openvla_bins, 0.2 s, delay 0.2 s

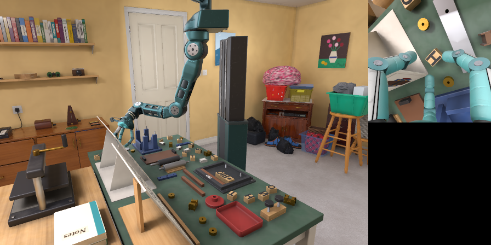R -374 121 1336, -26 97 -5, 50 17 85, 49, tips 0 -33 153, 28 16 153, -28 16 153. Base. Camera 526, -3 -97 -26

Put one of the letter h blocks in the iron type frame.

128 128 128 127 130 129 84 128 128 128 128 128 128 128 128 128 128 128 128
